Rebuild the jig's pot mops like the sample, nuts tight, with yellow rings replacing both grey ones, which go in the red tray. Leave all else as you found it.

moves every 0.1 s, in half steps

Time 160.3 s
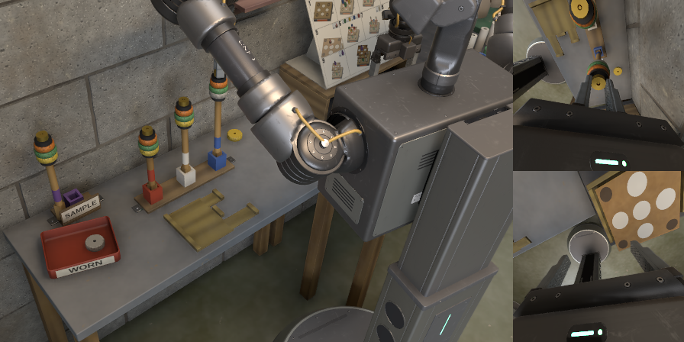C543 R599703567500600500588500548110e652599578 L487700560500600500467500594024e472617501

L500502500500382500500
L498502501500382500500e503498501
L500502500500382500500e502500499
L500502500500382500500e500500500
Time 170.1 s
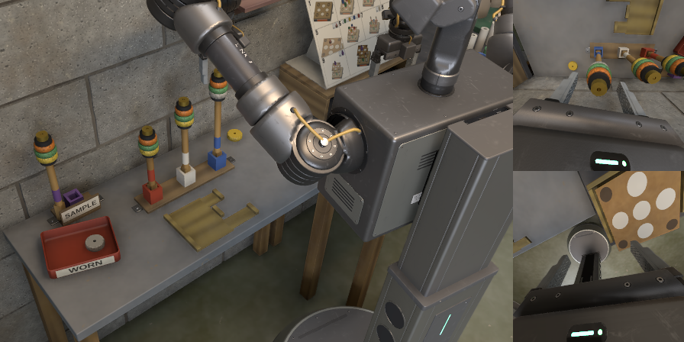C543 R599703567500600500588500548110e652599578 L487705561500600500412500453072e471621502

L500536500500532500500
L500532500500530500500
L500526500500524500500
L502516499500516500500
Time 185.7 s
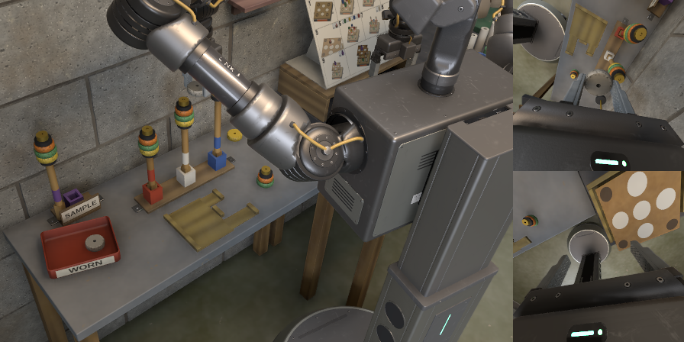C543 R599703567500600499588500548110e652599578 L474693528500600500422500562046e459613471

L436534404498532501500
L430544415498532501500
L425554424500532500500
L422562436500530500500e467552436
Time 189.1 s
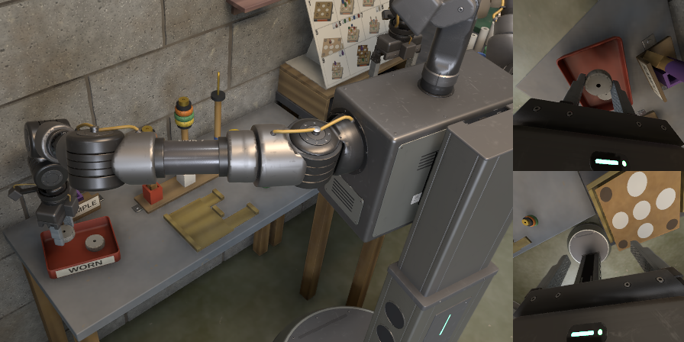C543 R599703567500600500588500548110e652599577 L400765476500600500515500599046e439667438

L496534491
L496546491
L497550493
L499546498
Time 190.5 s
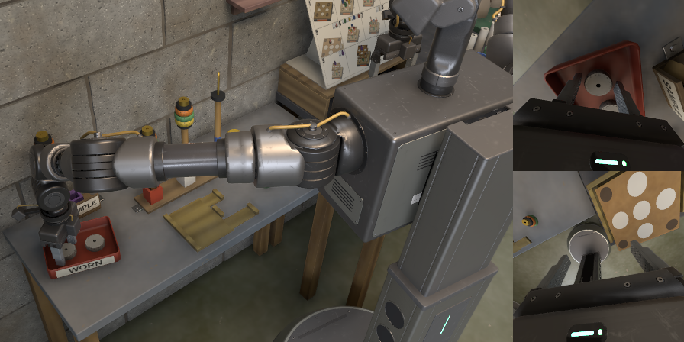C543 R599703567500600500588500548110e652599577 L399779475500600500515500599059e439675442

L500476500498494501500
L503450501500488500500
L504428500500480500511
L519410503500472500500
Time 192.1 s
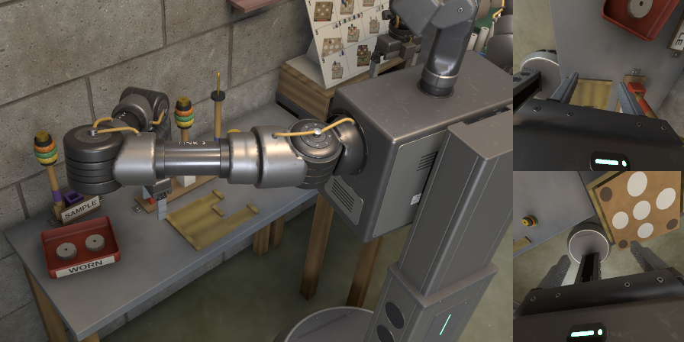C543 R599703567500600500588500548110e652599577 L455752491499600500443500582070e439664437

L610500552499468498500e492482606
L607500555499470498500e503480626
L607500560501470497500e515472638
L604500561501470497500
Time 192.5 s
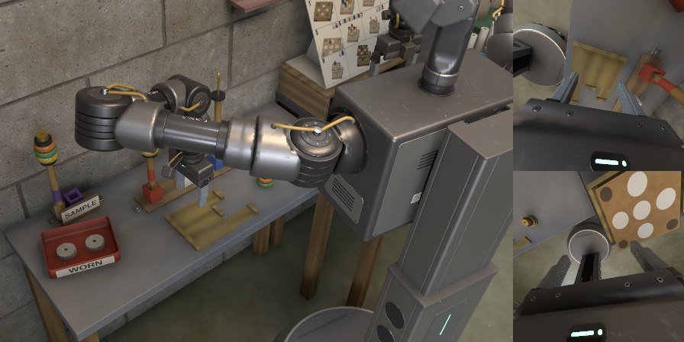C543 R598703567500600500588500548110e652599578 L476752502500600500427500568070e440659461

L603498564499468498500
L600500568499468498500
L597504571500468500500
L589508577502466499500e562498626
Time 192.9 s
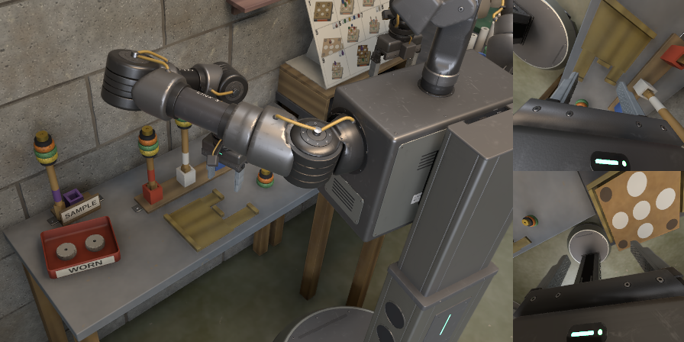C543 R599703567500600500588500548110e652599578 L496752515500600500414500551070e448658489

L580512583502466499500
L567514587502464499500
L558518586499464498500
L546520589499462498500
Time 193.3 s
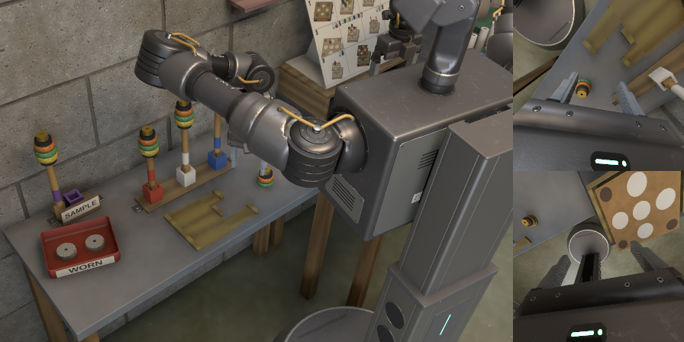C543 R599703567500600500588500548110e651599578 L510755532500600500404500528070e461659509

L535522589502462499500
L526524593502460499500
L519528599502460499500e554522548
L511530600500460500500
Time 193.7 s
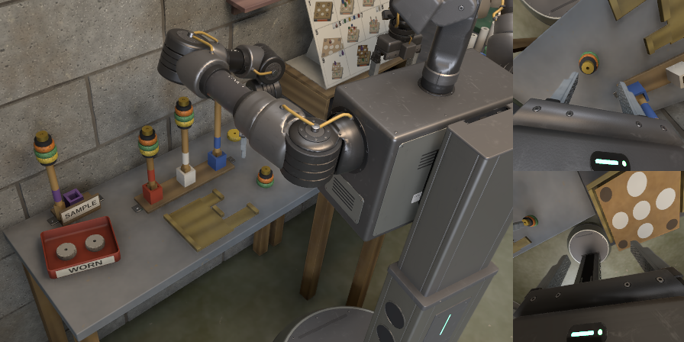C543 R599703567500600500588500548110e652599578 L516760551501600499400501501070e471664520

L506532602501460502500
L497530602503460501500
L486528598503462501500
L474524590503464501500
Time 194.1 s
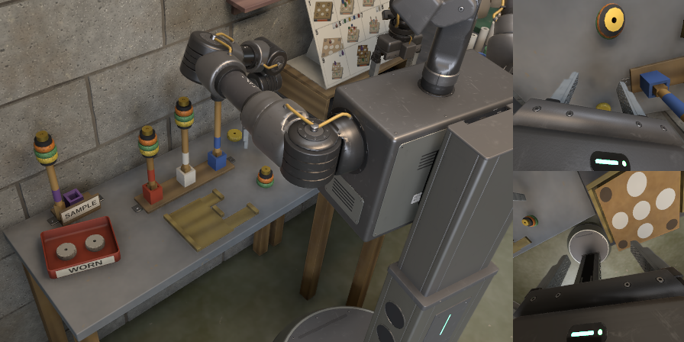C543 R599703567500600500588500548110e652599577 L516766571500600500404500474070e482670528

L466520583502464499500
L456516574502466499500
L449514568501468502500
L445514564501470502500
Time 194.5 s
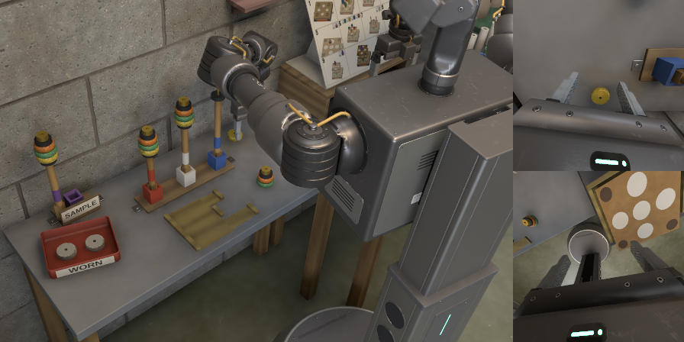C543 R599703567500600500588500548110e652599578 L509769587501600500412500452070e492675533

L447512558501472502500
L456508544500478500500
L472502530501486502500
L484500514501494502500
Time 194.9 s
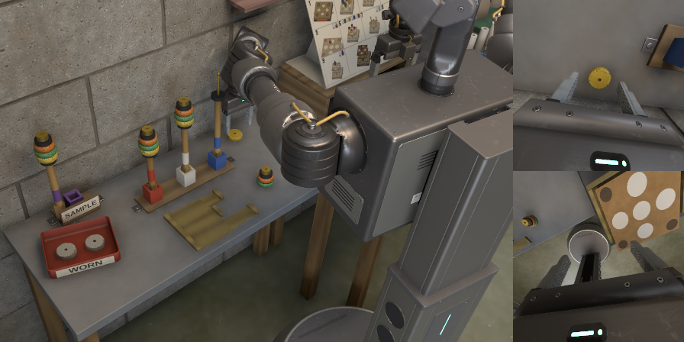C543 R599703567500600500588500548110e652599578 L501771596501600500421500438070e505681538

L493500505
hold
hold
hold
hold
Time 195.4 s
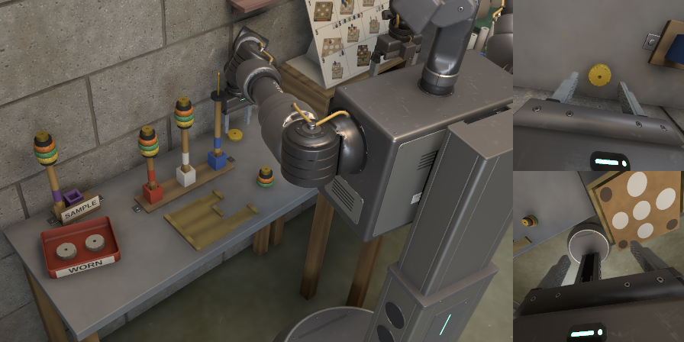C543 R599703567500600500588500548110e652599578 L500771597500600500422500438070e507681539

L498508501
L497518499
L497534499
L496542500
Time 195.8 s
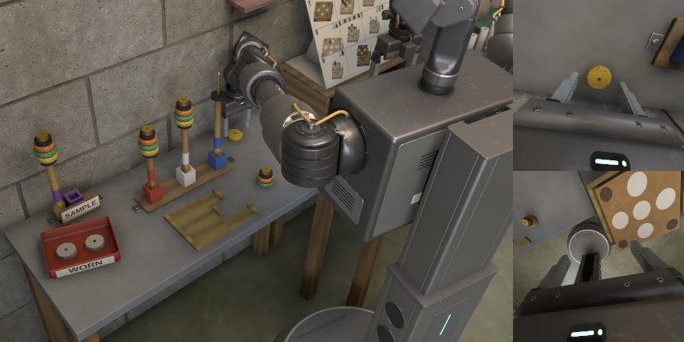C543 R599703567500600500588500548110e652599578 L499776596500600500422500438070e509684539

L497538499
L500526500
L500512500
hold
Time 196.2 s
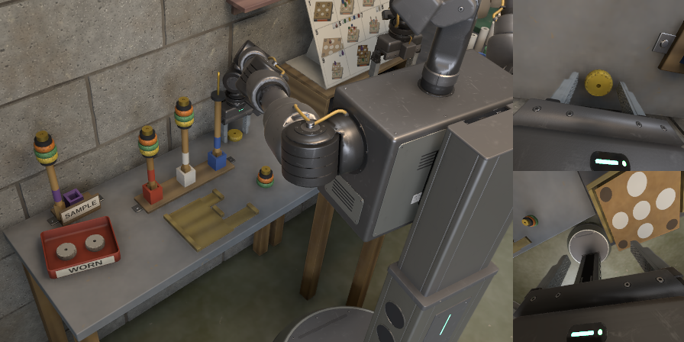C543 R599703567500600500588500548110e652599578 L499780596500600500422500438070e514690539

hold
L500500500500500500471
hold
hold
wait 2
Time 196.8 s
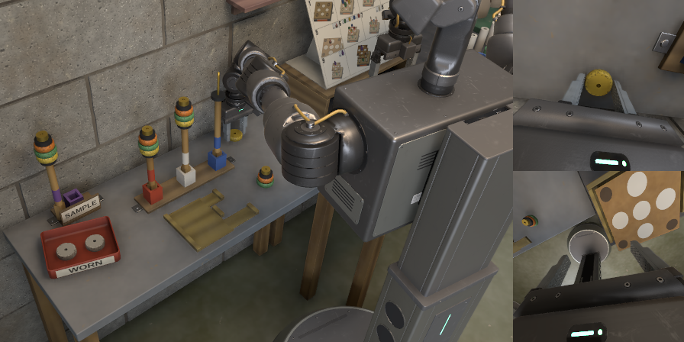C543 R599703567500600500588500548110e652599578 L499780596500600500422500438047e514690539

hold
hold
L500500500500500500492
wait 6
L499500498
hold
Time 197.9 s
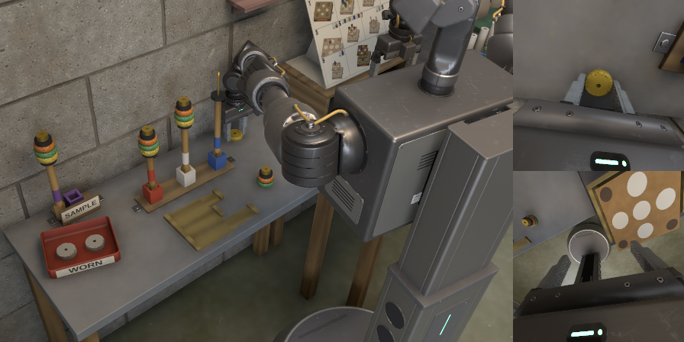C543 R599703567500600500588500548110e652599578 L499780596500600500421500438046e514690539

hold
hold
L500490500
L501478497500504500500
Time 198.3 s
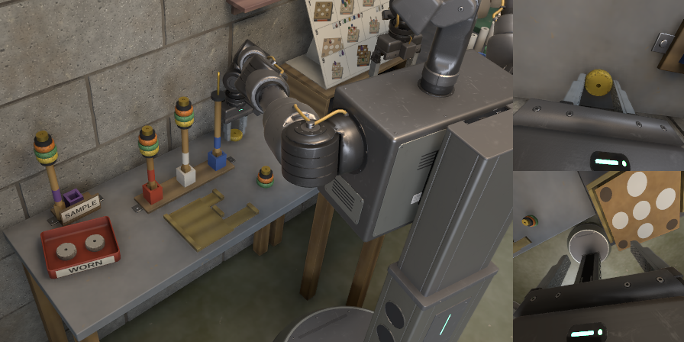C543 R599703567500600500588500548110e652599578 L499779596500600500421500438046e513690539

L509460491500510500500
L521450482500514500500
L539452470500516500500e414446479
L557464455499518498500
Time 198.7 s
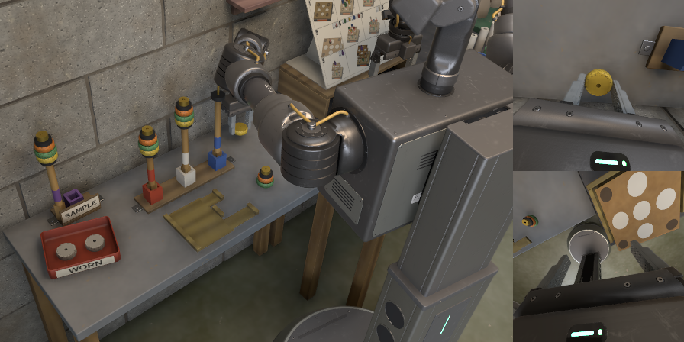C543 R598703567500600500588500548110e652599578 L504771592499600500416500446046e500681536

L575468443499520498500
L578464439499520498500
L565448445499518498500e468450486
L544430456499512498500e477428493
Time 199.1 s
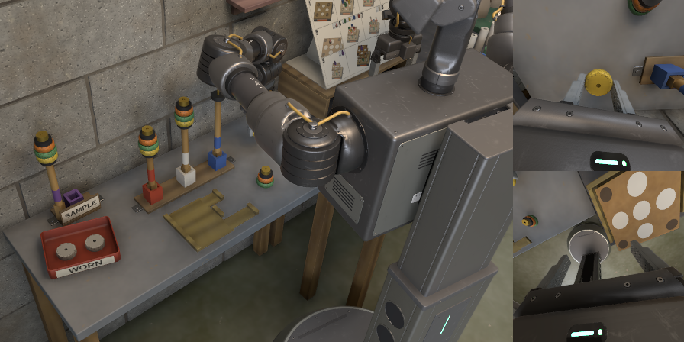C543 R599703567500600499588500548110e652599578 L518762582500600501410500457046e489674532

L520406471e483408492
L504394483e488400488
L490380493e495388485
L486382493e498400481
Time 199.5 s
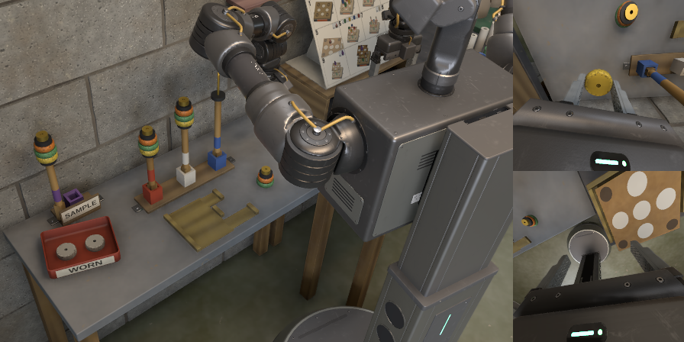C543 R599703567500600499588500548110e652599578 L518740579500600501409501458046e487654530

L485376496498500501500e505394476
L483380496e510400474
L482380495e514396468
L480382494e513406464
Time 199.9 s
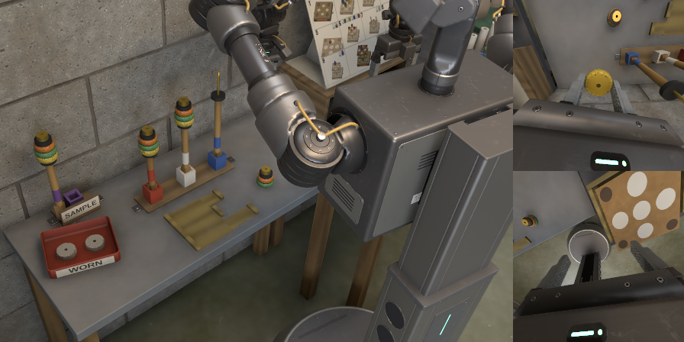C543 R599703567500600500588500548110e652599578 L515716578500600500409500459046e488634524

L468386486e503414457
L455394476e497420449
L435412461500496500500e480430439
L421430450500494500500e464448433
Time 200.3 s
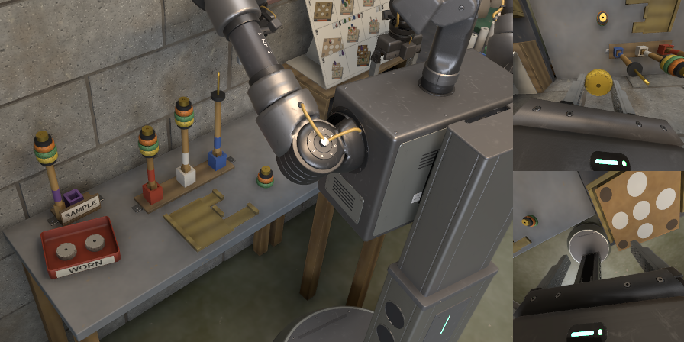C543 R599703567500600499588500548110e652599578 L505696572500600501410500457046e487617514

L416458443500492500500e449472435
L417478445498492501500e447486440
L432502456498494501500e454500455
L451516469498496501500e465508470
